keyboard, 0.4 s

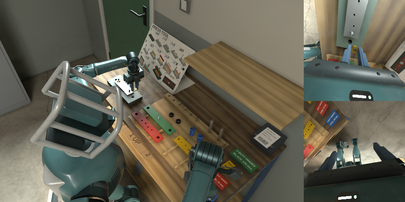R 137 718 322, 0 100 0, 14 0 -99, 110. L -100 966 1065, 0 100 0, 81 0 59, 21. Base. Camera 1055, 0 71 70, 100 0 0

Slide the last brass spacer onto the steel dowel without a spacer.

L> a29 f2 w15 x11
